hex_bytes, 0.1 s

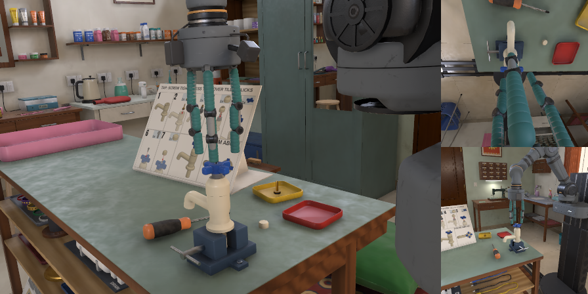R -18 164 661, 0 100 -1, 9 1 100, 58. Base. Camera 365, -1 24 97, 100 6 0

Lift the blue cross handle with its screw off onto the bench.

7FD8018588008008008CE800800800
